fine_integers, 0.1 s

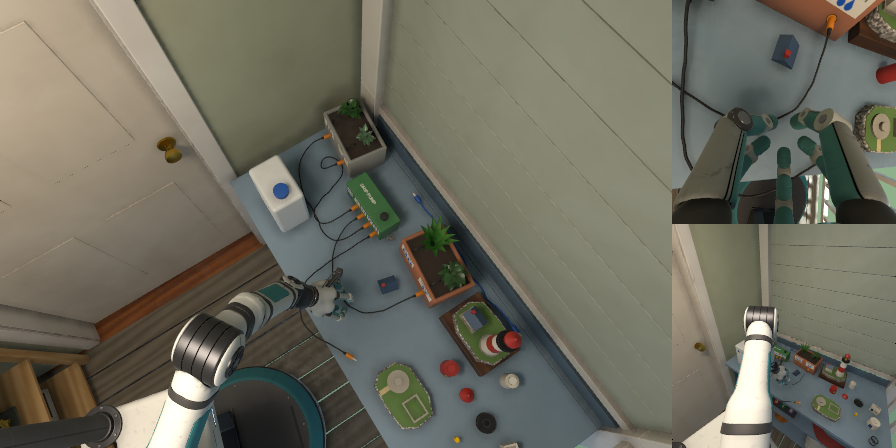R 531 325 105, 50 -13 -85, -49 -86 -16, 35, tips 0 -25 147, 25 -8 147, 15 21 147, -15 20 147, -24 -8 147. Base. Camera 499 108 1474, 7 32 -95, 95 -32 -4
53089,32520,10547,-28936,8332,-8460,3497,0,-2546,14680,2458,-820,14663,1497,2105,14672,-1485,2032,14699,-2441,-820,14674,0,0,0

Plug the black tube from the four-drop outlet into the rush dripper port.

51710,27214,10207,-28871,11484,-6500,3505,0,-2550,14678,2466,-830,14659,1498,2117,14668,-1497,2033,14695,-2450,-830,14671,11,7,2
